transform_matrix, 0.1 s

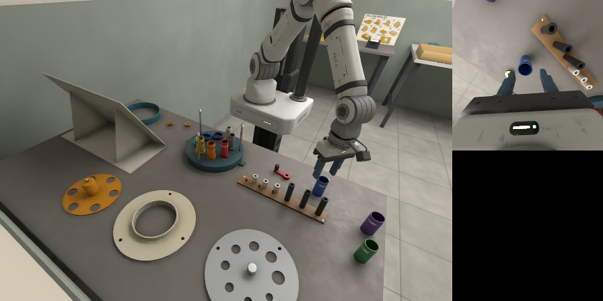R 395 431 100, 0 -1 -100, 80 -60 0, 52. Base. Camera 989 458 578, -64 -44 -63, -60 80 5
matrix: 0.598 0.801 -0.002 0.395 0.801 -0.598 -0.008 0.431 -0.007 0.004 -1.000 0.100; gripper: 0.052
base: 0.000 0.000 0.000

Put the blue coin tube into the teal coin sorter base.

matrix: 0.604 0.797 0.000 0.393 0.797 -0.604 -0.012 0.436 -0.010 0.007 -1.000 0.092
